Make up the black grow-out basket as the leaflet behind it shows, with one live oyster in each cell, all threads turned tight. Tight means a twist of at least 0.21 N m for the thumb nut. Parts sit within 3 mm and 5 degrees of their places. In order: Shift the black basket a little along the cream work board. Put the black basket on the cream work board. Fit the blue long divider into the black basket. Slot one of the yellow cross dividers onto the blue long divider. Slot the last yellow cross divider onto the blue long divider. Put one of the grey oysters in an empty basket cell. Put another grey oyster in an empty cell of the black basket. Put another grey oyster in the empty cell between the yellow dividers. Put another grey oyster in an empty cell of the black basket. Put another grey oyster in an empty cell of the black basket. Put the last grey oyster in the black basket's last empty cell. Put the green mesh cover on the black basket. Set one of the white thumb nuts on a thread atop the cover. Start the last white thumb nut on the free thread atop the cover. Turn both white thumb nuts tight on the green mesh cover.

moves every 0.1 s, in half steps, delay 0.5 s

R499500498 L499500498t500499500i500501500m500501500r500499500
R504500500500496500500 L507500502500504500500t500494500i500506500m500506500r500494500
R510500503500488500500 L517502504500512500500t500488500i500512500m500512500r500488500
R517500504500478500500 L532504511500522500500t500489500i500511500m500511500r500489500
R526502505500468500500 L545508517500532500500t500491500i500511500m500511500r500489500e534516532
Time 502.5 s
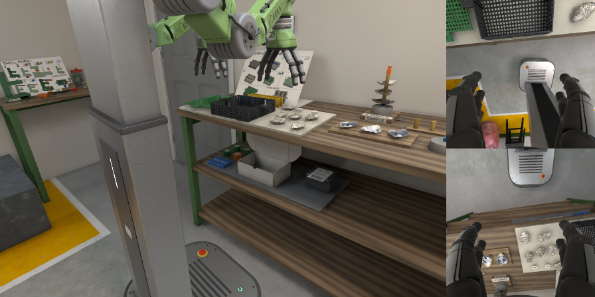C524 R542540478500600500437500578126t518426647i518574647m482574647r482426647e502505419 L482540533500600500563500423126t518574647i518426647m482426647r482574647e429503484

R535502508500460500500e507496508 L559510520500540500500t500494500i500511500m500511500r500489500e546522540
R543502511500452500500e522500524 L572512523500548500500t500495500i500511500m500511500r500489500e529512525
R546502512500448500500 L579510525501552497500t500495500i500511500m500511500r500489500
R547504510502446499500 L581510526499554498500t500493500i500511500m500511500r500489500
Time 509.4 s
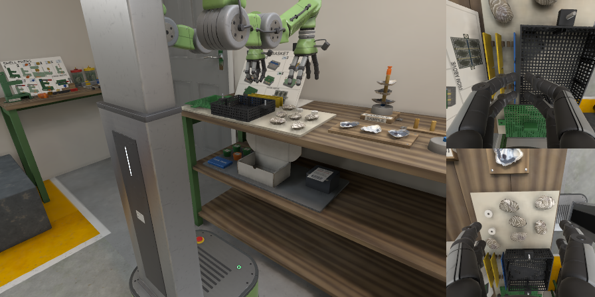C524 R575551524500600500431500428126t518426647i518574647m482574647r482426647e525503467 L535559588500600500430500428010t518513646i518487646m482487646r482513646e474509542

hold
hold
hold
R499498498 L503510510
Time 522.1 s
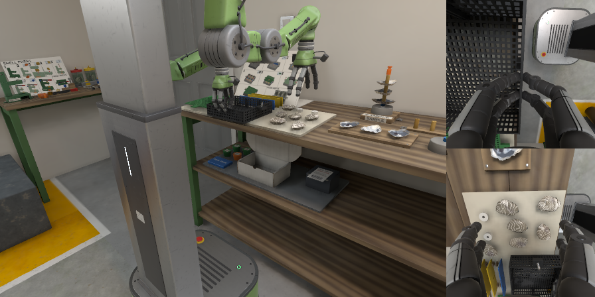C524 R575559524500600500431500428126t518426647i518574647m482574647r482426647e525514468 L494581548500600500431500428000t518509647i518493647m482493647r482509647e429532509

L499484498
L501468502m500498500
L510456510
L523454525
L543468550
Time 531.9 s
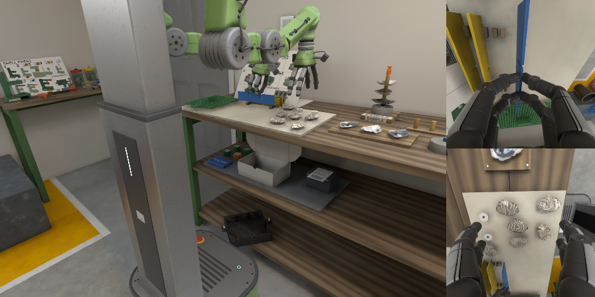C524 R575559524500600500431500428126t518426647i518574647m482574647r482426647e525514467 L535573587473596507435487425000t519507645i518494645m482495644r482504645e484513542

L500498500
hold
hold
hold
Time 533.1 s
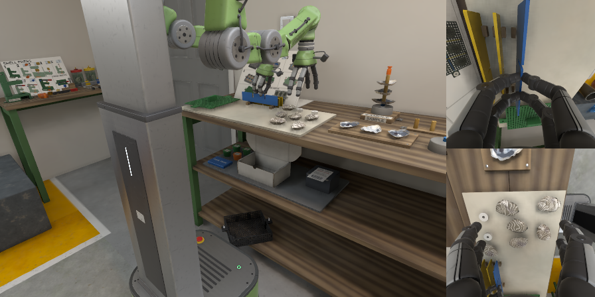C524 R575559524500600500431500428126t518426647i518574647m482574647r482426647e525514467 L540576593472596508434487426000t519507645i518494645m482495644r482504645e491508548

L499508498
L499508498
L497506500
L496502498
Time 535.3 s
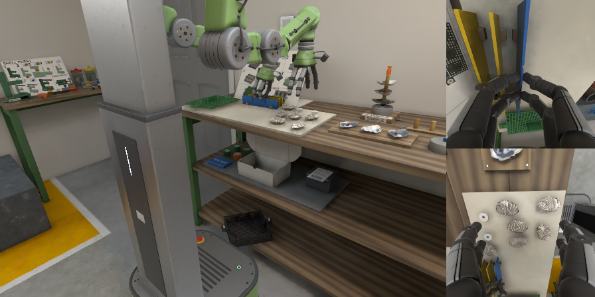C524 R575559524500600500431500428126t518426647i518574647m482574647r482426647e525514467 L540580593472596508434487426002t519509646i518492646m482492645r482506646e492509548

L497498500t500501501i500498501m500497502r500505502
Lt500502501i500498501m500496501r500505501
Li500498501m500497501r500503501
hold
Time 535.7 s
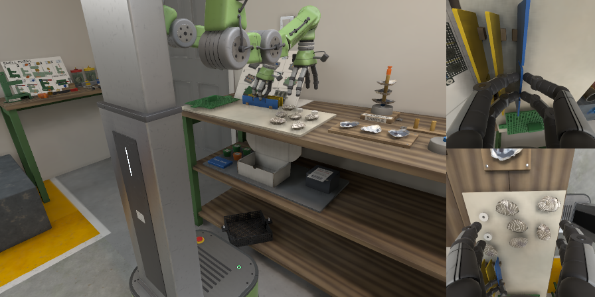C524 R575559524500600500431500428126t518426647i518574647m482574647r482426647e525514467 L540581593472596508434487426005t519511645i518490645m482491644r482507645e492510548

hold
L500484497r500501500
L505468494
L511450487502496496500
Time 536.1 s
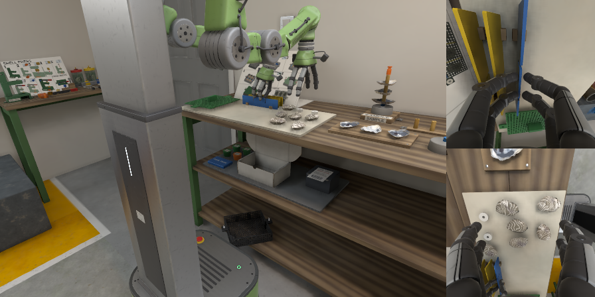C524 R575559524500600500431500428126t518426647i518574647m482574647r482426647e525514467 L540581594472596508434487426008t519512646i518488646m482489646r482511646e492509548

L513446481504488492500
L510458469506476484500
L504478458509466474500e457536467
L500488451510460469500e447552459
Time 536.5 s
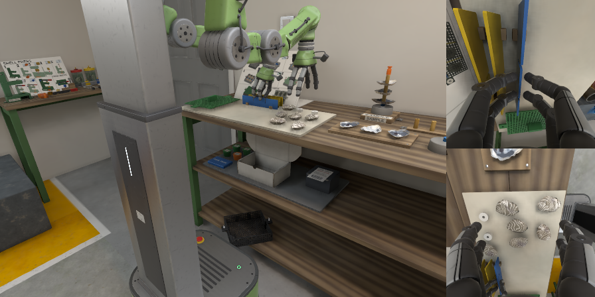C524 R575559524500600500431500428126t518426647i518574647m482574647r482426647e525514467 L540580593472596508434487426010t519513646i518487646m482487646r482513646e492509548

R496498498 L499488450508460467500
R487498489 L500490448508458467500
R479500481 L500490448510458469500
R472498471e479518478 L502488447510458469500e473518475
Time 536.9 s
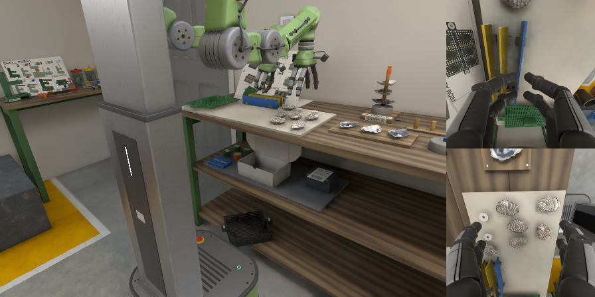C524 R575559524500600500431500428126t518426647i518574647m482574647r482426647e525514467 L543570590478597508440493420010t519513646i518487646m482487646r482513646e490508545

R467498467e477524475 L503488449507460468500
R472500471e479518478 L501490450508462467500e471520476
R479500481 L501492453509462471500
R489498491 L502492462509468474500
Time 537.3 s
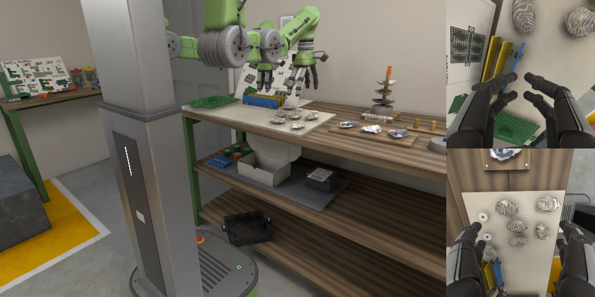C524 R575559524500600500431500428126t518426647i518574647m482574647r482426647e524514467 L544568581497599511463509408010t519513646i518487646m482487646r482513646e478518535

L500498468507476478500
L502496479504482485500
L501498484503488490500
hold
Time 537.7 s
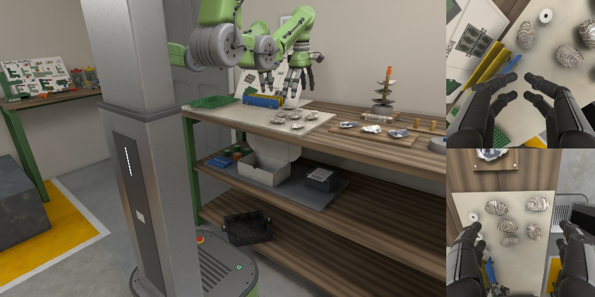C524 R568559517500600501431501428126t518426647i518574647m482574647r482426647e519518461 L546565569517596521500521402010t519513646i518487646m482487646r482513646e467524526

hold
hold
hold
hold
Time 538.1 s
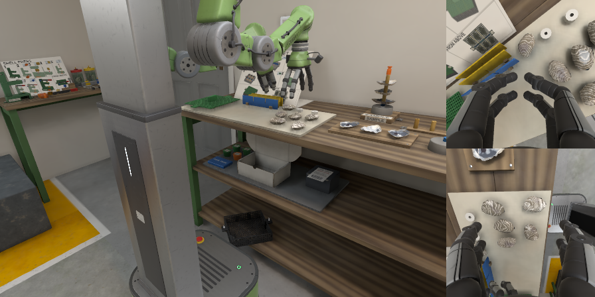C524 R567559516500600500431500428126t518426647i518574647m482574647r482426647e518518460 L547564562527591530523524406010t519513646i518487646m482487646r482513646e459528520

R498500501
hold
hold
hold
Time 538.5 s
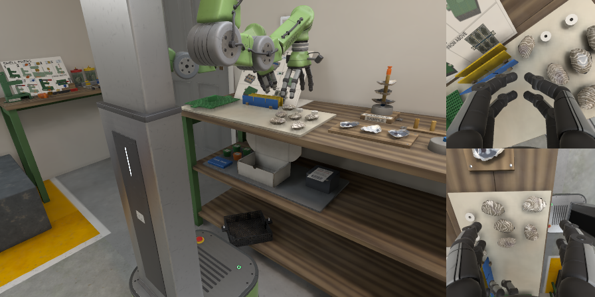C524 R567559516500600500431500428126t518426647i518574647m482574647r482426647e518518460 L547564561528591531525524406010t519513646i518487646m482487646r482513646e459529519

hold
hold
hold
hold
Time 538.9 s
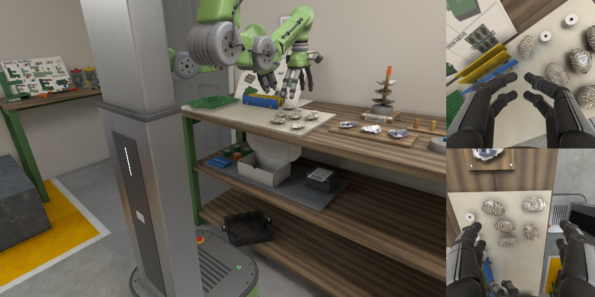C524 R567559516500600500431500428126t518426647i518574647m482574647r482426647e518518460 L547564561528591531525524406010t519513646i518487646m482487646r482513646e459529519

hold
B498500500
B491500500
B479500500
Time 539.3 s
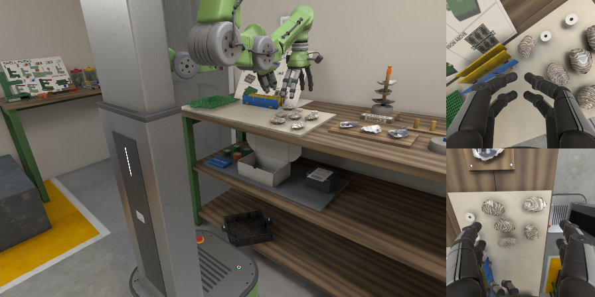C524 R567559516500600500431500428126t518426647i518574647m482574647r482426647e518518460 L547564561528591531525524406010t519513646i518487646m482487646r482513646e459529519

B465500500
B454500500
B446500500
B440500500
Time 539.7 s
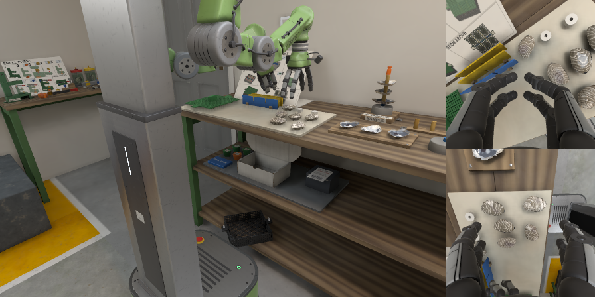C524 R567560516500600500431500428126t518426647i518574647m482574647r482426647e518518460 L547564561528591531525524406010t519513646i518487646m482487646r482513646e459529519

B436500500
B435500500
B435500500
B438500500
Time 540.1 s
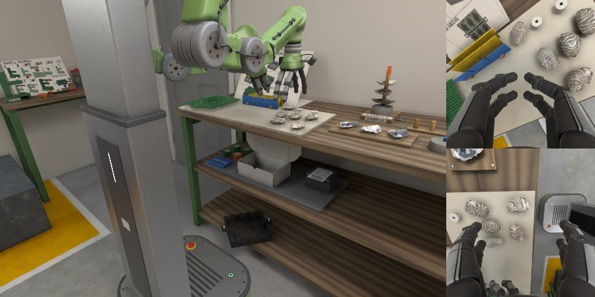C524 R556559505500600500431500428126t518426647i518574647m482574647r482426647e509518450 L536564550528591531525524406010t519513646i518487646m482487646r482513646e449529509

B444500500
B452500500
B461500500
B472500500
